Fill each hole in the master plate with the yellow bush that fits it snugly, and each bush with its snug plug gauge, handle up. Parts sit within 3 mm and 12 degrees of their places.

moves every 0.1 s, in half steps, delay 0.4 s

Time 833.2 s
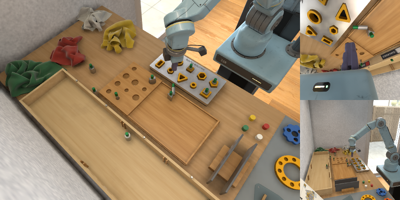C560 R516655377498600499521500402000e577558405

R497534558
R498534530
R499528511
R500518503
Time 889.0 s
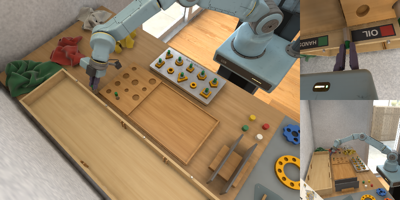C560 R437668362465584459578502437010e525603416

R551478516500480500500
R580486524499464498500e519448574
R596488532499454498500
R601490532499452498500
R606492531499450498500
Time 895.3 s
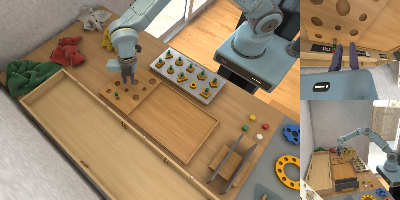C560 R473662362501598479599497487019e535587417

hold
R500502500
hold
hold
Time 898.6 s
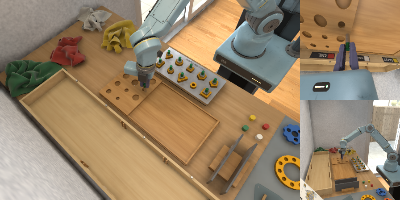C560 R492664360495599488595501470010e548574414

R605494517
R599498516
R571504510
R539510505502498499500
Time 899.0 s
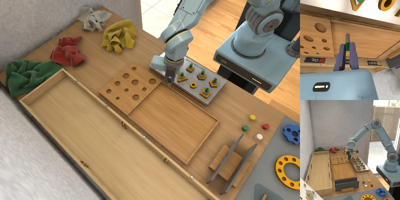C560 R516663365496599488595501470010e563562417

R514510502
hold
hold
hold
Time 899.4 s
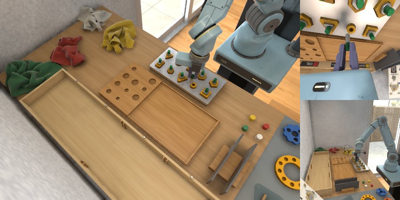C560 R537662368496599488595500470010e576555419

hold
R499504498498500501500
R500508497
R500510497498500501500
R500508500
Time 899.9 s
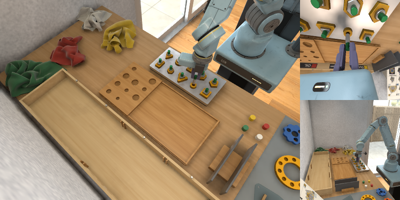C560 R539664368497599489596500470010e576555419

R500508500
R500510500
R500516500
R500520500
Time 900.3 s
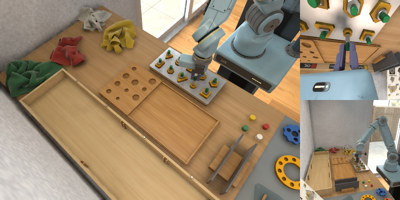C560 R539665368496599488595500470010e575555418

R500522500
R500520500
R500514500
R500508500
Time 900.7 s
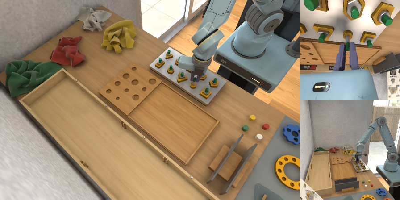C560 R539668368496599488596500470010e573556417

R500504500
hold
hold
R502502499500500500515
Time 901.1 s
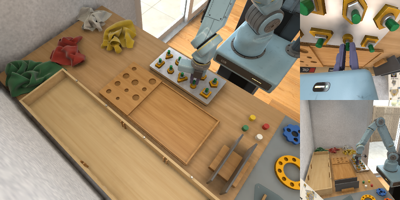C560 R539672368496599488596500470010e571558415

R504502499500500500508
hold
hold
hold
hold
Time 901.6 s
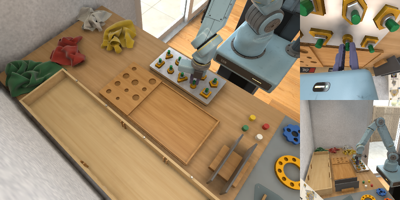C560 R539672368496599488596500470016e571558415

hold
R500486500
R500468500500500500540
R500442500500500500540
R501424502500500500540
R511418511500500500533
R520424522
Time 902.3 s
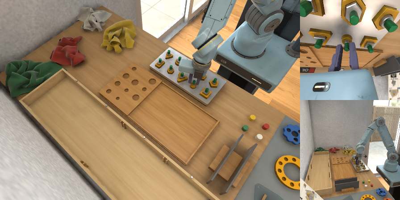C560 R539671368496599488595500470018e572557415

R529438531
R534456537
R528472529
R516486518
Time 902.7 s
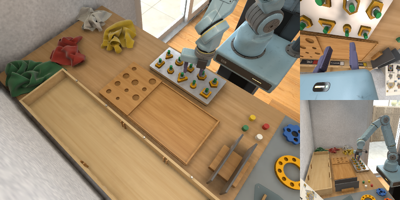C560 R540656369496599488595500470054e582552421

R506496508
hold
hold
hold
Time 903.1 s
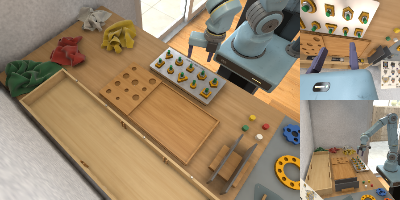C560 R547645376496599488595501470060e598547427

hold
hold
hold
hold
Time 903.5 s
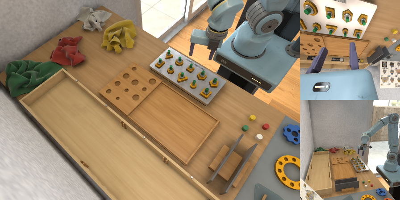C560 R548645377496599488595500470060e599547427

hold
hold
hold
hold
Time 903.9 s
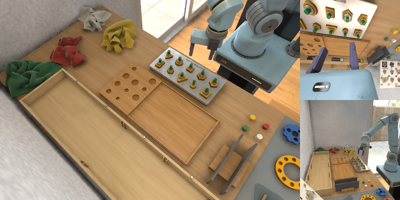C560 R548645377496599488595500470060e599547427

hold
hold
hold
hold
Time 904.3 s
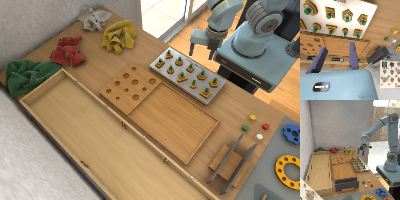C560 R548645377496599488595500470060e599547427

done
